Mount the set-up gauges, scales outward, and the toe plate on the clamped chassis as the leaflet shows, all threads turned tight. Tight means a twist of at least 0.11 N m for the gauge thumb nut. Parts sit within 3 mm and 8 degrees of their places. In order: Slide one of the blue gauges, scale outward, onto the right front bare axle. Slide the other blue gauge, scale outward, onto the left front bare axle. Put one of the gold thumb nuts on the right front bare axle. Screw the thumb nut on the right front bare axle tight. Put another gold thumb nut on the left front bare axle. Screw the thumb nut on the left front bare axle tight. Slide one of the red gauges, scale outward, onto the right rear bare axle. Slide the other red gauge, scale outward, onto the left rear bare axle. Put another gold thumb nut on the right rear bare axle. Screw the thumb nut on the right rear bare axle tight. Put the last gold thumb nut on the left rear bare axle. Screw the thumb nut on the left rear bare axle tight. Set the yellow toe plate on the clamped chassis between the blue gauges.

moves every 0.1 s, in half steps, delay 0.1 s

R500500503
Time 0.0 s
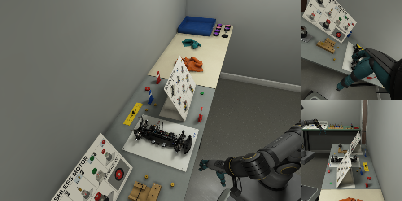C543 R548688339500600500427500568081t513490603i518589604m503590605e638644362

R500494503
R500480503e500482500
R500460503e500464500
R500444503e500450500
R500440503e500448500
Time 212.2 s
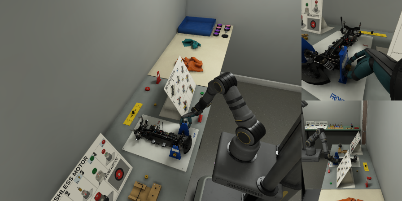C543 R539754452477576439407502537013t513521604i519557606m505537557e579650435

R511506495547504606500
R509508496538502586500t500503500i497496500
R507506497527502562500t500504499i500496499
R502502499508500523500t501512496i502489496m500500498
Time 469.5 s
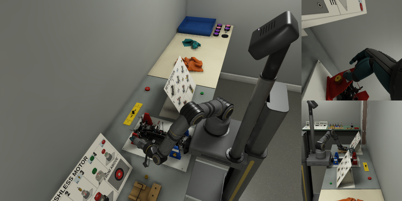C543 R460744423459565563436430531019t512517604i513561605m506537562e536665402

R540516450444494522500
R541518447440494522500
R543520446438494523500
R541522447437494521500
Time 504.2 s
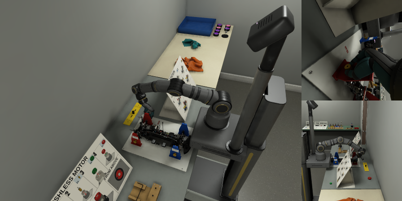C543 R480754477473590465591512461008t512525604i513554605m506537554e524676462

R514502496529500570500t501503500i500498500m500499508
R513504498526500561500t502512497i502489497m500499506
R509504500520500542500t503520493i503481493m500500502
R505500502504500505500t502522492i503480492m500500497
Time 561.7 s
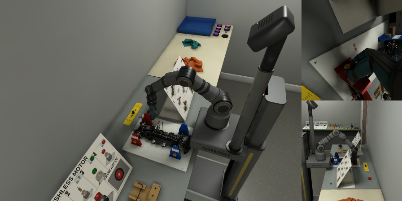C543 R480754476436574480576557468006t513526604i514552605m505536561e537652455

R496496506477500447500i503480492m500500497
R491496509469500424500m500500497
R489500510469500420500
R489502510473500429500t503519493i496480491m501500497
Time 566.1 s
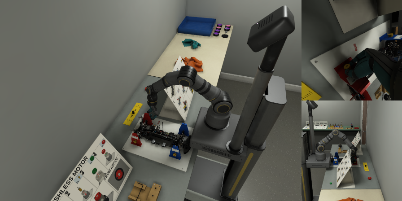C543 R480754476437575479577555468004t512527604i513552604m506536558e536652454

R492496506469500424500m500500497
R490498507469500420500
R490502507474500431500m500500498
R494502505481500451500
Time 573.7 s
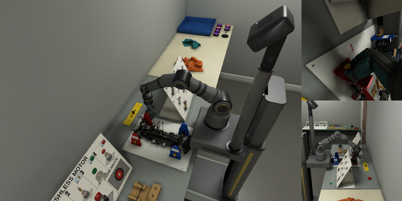C543 R480754476447581475583543464008t512525604i513554605m505536559e531659457

R505502502509500514500t503522492i504479491m500500497
R502498504492500477500
R494496507477500442500m500500497
R491496509468500422500
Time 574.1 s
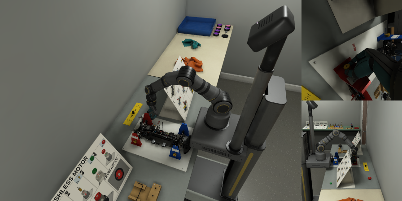C543 R480754475443579477580549466005t513527604i515551605m505536557e536653455

R491498509469500420500i501481492m500500497
R490502507472500431500
R493502503481500451500
R496502502489500472500m500501498
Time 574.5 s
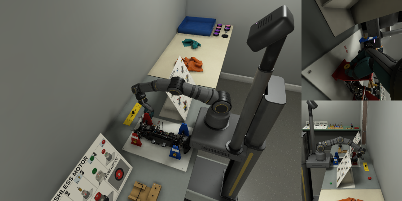C543 R479754476481590462592503461004t512527604i513552605m506536554e525675464

hold
hold
hold
hold
R504502500504500509500t502511497i502490497
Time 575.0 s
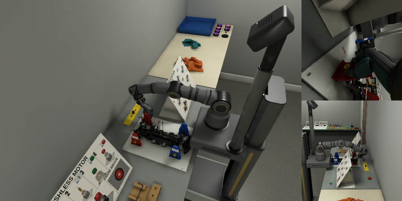C543 R479754476488590459592495461005t512527604i513552605m506537553e524685468

R507502501508500521500t499500500i500499500
R511502499516500539500t500499500i500501500
R513504498523500553500t500499500i500501500
R514504498529500566500t501499500i500502500
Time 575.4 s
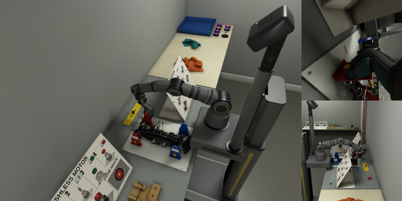C543 R479754476477590463592507461008t512525604i513554605m506537553e525676464

R514504498531500570500t501503499i500497499m500499510
R513502498526500561500t502513497i502488497m500499508e554412465
R509502500520500542500t502521493i503480493m500500503
R505500502505502506500t502523492i503479492m500500497
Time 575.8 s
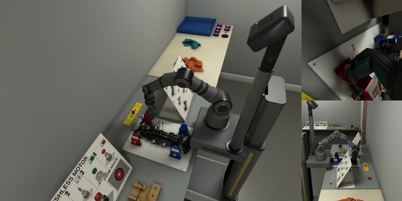C543 R480754476439577478578553467006t513526604i514553605m506536560e536653455

R502498504488502470500
R495496504474500439500t503522491m500500497
R492496506467500421500t503521492
R490498507468500422500t503520492i503483493m500500497
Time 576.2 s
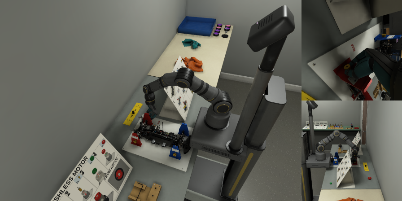C543 R480754476449582475584541464005t512526604i513551605m506536556e532658457

R492502506474500435500t502518494i502485494m500500498
Rt501508498i501493498m500500499
R503502501497500495500t500499500i500499500m500500502
R506502499510500526500t501499500i500501500m500500502
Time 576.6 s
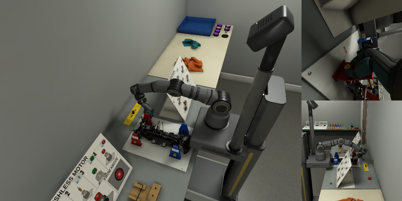C543 R479754476485590460592499461006t511526604i513552605m506536554e524681466

R510502498520500548500t501499500i500501500
R512502497528500564500t501498500i500502500
R514500496530500572500t501501500i500499500m500500505
R512502497528500564500t501511497i501490497
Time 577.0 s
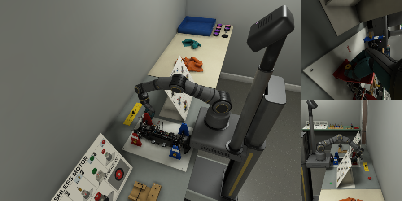C543 R480754476463587469589525462009t512524604i513554605m506536556e528666460

R510502498524500551500t502519494i503482494m499500502
R504502500509500515500t503523491i504478491m500500498
R502498504493500481500
R496496506477500447500m500500497
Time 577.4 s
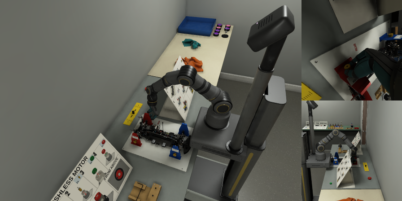C543 R480754476436574480576557468005t513526604i514551605m505536559e537652455

R493496508469500424500
R491498509467500421500m500500497
R492500506471500430500
R495502504482500453500t501512496i501488496m500500499
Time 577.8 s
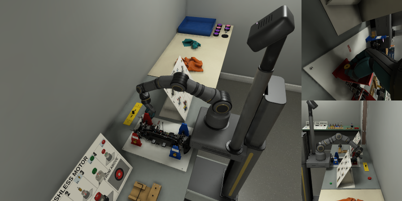C543 R479754476473590465591513462004t512527604i514552605m506536555e525675464

R501502502495500485500t500501500i500499500m500500501
R506502499506500517500t500499500i500501500
R510502498516500543500t501499500i501501500
R512502497524500560500t501498500i501501500m500500501
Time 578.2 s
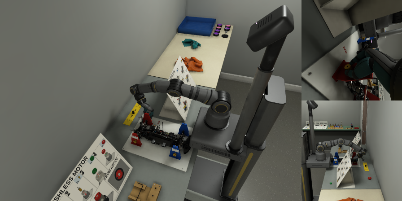C543 R479754476481590462592503461007t512525604i514553605m506536555e525678465

R512502497531500570500t501498500i500502500
R513502498530502568500t501507499i499493498m500500506
R511504499524500555500t502516496i501485495m500500503
R507502501514500529500t502523492i503478491m500501500
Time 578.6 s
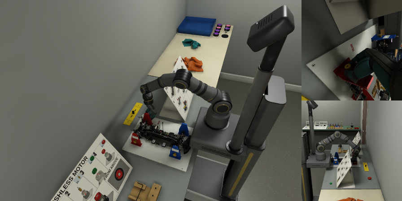C543 R480754476446581475583544465008t513525604i514554605m506536557e533657457

R504500503498500492500m500500497
R500496504484500457500
R494496507471500430500m500500497
R490498507466500419500t503522491
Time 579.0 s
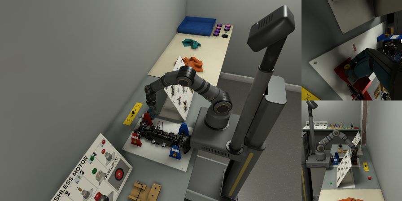C543 R480754476444579477581548466005t512526604i514551605m506536557e534655457

R490500507469500426500m500500498
R494502505478500444500t502515495i502486495m500500499
R499502503491500476500t500504499i500495499m500500501
R504502500503500507500t500499500i500500499
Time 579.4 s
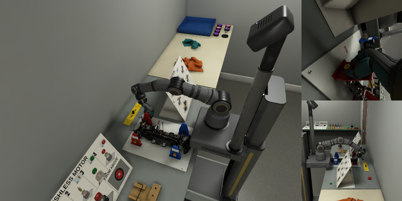C543 R479754476482590461592502462005t512527604i514552605m506536555e525679465

R508502498515502537500t500498500i500501500
R512502497522500556500t501498500i501501500e535378444
R514502496527500567500t501498500i501502500
R512502497531500570500t501505499i499498499m499500506
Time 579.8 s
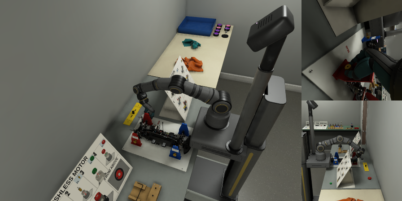C543 R480754476468589467591518462009t512524604i514554605m506536556e527669461

R511502499526500561500t502514497i501489497m500500504
R509502500519500540500t502521493i502481493m500501501
R505500502501500502500t502521492i503480492m500500497
R500498504486502467500t502522492
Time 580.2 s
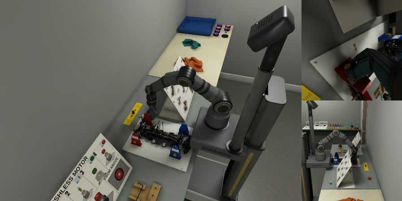C543 R480754476437575479577556468006t513526604i513552604m506537559e536652455

R494496507474500435500m500500497
R492496506469500420500
R492498506470500423500m500500498
R491500504475500437500t503519493i503484494m500500498
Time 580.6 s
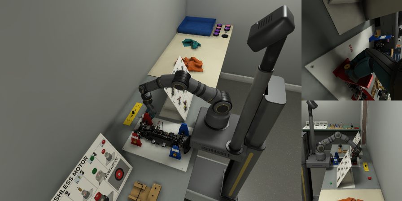C543 R480754476461587470589527463005t512527604i513551604m505537556e529664459

R497502504486500467500t501508498i501493498m500500499
R503502501497500499500t500499500i499500500m500500501
R508502498512500530500i500501500
R512500497519500551500t500498500i500501500
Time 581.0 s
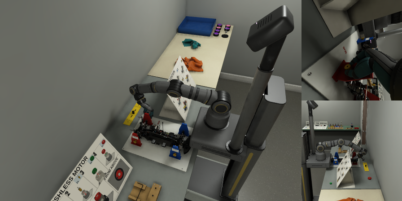C543 R479754476484591461592500461007t511526604i513553605m506537554e524681466

R512500497526500565500t500498500i500502500
R512502497529500570500t501501500i500500501m500500507
R512504497528500564500t501504499i500499500
R510504498523500549500t502512497i501490497m500500504
